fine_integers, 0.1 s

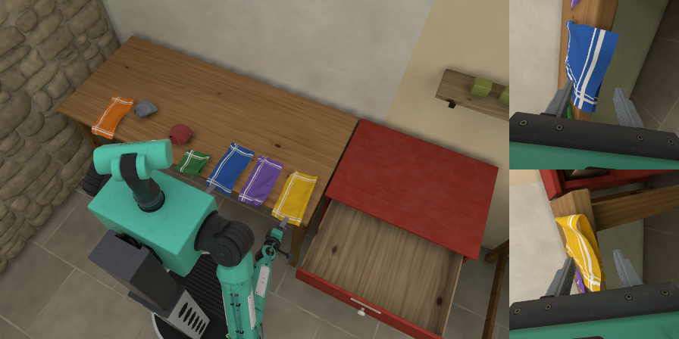R 405 -284 800, 93 0 -38, -38 0 -93, 56. L 405 100 798, 95 1 -31, -30 -2 -95, 58. Base. Camera -223 -524 2385, 45 27 -85, 47 -88 -4
40514,-28404,80003,-14910,14827,-9999,5624,40543,10020,79768,-14497,14200,-10514,5841,0,0,0

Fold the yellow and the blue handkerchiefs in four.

40494,-28317,79926,-14911,14828,-9998,5624,40544,10017,79770,-14501,14202,-10512,5841,5,-1,1
